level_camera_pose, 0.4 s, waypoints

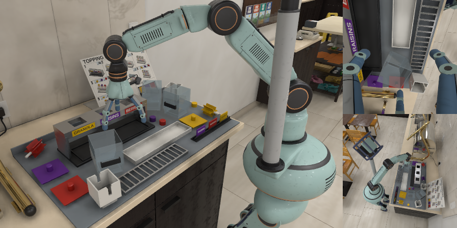R -171 492 858, 1 100 1, 37 0 -93, 140, tips 0 -78 147, 67 39 147, -68 39 147. Base. Camera 698, 1 49 87, 100 -1 0
R457623464501600501537500407140t500500500i500500500m500500500 B500500500

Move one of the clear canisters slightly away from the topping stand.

R443632452500600500545500411141
